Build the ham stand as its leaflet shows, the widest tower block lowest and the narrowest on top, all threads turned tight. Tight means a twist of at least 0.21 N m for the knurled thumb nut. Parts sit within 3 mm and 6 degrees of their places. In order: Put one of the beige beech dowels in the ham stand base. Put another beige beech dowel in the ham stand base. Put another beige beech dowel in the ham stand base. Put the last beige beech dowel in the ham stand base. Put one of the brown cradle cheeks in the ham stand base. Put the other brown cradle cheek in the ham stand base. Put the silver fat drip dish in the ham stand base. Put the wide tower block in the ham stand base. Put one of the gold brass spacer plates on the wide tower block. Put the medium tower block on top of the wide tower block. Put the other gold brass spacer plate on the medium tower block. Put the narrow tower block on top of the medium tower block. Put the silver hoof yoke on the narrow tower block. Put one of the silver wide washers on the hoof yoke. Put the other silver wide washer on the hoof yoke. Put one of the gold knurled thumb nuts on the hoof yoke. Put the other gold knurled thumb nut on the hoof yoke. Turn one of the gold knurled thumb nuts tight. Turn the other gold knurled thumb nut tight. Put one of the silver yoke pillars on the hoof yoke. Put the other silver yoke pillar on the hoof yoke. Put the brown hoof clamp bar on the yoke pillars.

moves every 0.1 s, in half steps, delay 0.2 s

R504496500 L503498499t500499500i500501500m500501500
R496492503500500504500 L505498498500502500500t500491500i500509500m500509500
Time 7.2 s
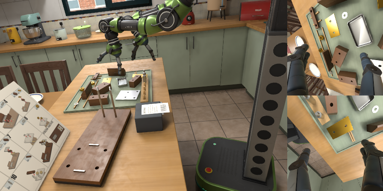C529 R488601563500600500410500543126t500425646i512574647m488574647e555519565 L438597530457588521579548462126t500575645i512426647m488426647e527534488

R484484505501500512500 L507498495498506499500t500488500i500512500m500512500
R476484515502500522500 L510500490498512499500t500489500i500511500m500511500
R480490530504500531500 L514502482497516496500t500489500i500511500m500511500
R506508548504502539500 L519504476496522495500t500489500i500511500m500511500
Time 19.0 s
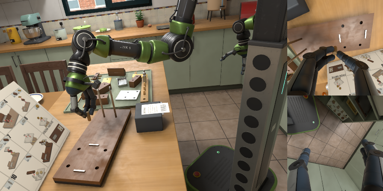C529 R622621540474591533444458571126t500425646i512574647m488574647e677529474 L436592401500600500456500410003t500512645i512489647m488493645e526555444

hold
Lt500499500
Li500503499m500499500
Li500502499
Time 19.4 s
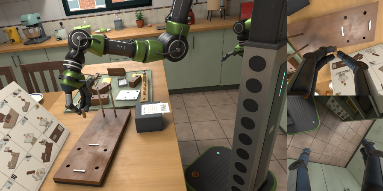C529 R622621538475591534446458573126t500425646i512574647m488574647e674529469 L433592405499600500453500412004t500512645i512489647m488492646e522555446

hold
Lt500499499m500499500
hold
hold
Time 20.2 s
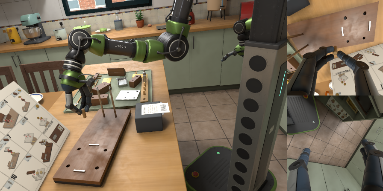C529 R623621539475591534446458573126t500425646i512574647m488574647e675529469 L433592405499600500453500412005t500512645i512489647m488491646e522555446

hold
R502504501 L502502501t500497499m500501500
R502514501e500514500 L502512501t500498499i500505498m500499500e500514500
R502532501e500532500 L502530501t500499500e500532500
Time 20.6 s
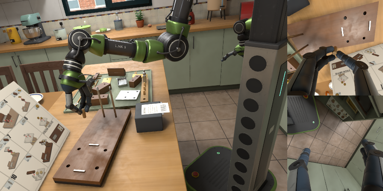C529 R623621538475591534446458573126t500425646i512574647m488574647e675529470 L433592404499600500453500412002t500510645i512489647m488494645e521555446

R502550501e500550500 L502550501i500504499m500498501e500548500
R502562501e499558502 L502560501t500499500e502558501
R502564501e499560502 L502562501e502560501
R502554501e501556498 L502552501t500499500e500558500
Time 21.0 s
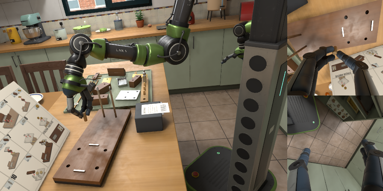C529 R623626538475591534446458573126t500425646i512574647m488574647e675532470 L433597404499600500453500412003t500511645i512489647m488493645e522558446

R502536501e501540498 Li500503499m500499501e500542500
Lm500498500
R502506501 Lt500499500i500502499
Lm500499500
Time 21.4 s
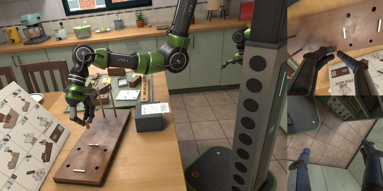C529 R623633538475591534446458573126t500425646i512574647m488574647e675541470 L433604404500600500453500412004t500512646i512489647m488492646e522567446

L502500501
Lt500499499
hold
hold
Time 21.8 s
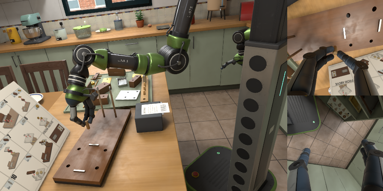C529 R623634538475591534446458573126t500425646i512574647m488574647e675542469 L433605404499600500453500412005t500512646i512489647m488491646e521568446

L497500489
L488500471t500498500i500503499m500501500
L476502442500498500500t500497499i500504498m500502499
L467504417
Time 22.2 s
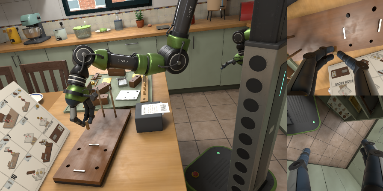C529 R623634539475591534446458573126t500425646i512574647m488574647e675542469 L432605404499600500453500412005t500512645i512489647m488491646e521568445

L458508392500496500500i500504499
L454510374500496500500i500503499
L458518371500494500500i500504499
L465524382
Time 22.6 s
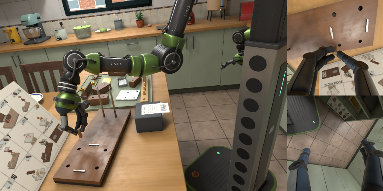C529 R623634539475591534446458573126t500425646i512574647m488574647e675542469 L428606394500600500454500411004t500512645i512489647m488492646e515565441

L475530410
L485532438
L493526467
hold
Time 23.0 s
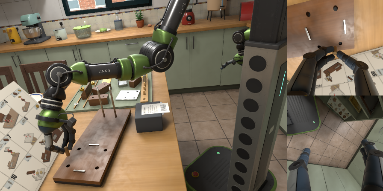C529 R622634538475591534446458573126t500425646i512574647m488574647e675542469 L421610374500600501456501410004t500512645i512489647m488492646e505558431

hold
Li500503499
L502500501t500499500m500500501
hold
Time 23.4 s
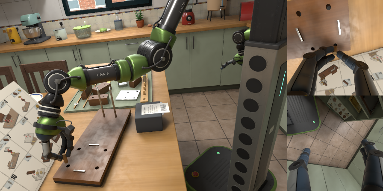C529 R623634538475591534446458573126t500425646i512574647m488574647e675542469 L420613371500600500457500410004t500512645i512489647m488492646e503557429

hold
L503502499503500499500m500499500
L503506499507500499500
L502512496t500499500
